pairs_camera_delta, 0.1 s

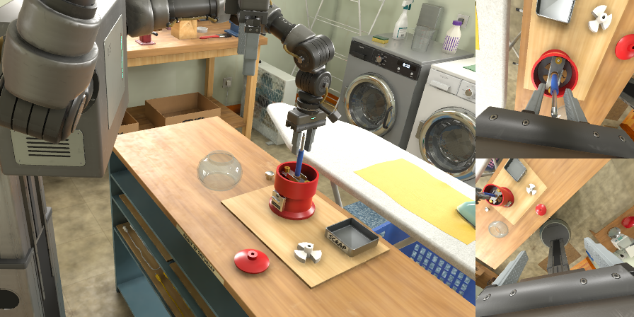R 15 -183 841, -8 87 49, 7 49 -87, 110. L 185 -29 1342, -8 87 49, -82 22 -53, 37. Base. Camera 828, 8 -87 -49

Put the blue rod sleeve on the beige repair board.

R: position x=+0 y=+0 z=+0 | L: position x=-1 y=+10 z=+6 rotation rx=+0.0 ry=+0.0 rz=-0.1 | base forward=+0 left=+0 turn_left=+0.0
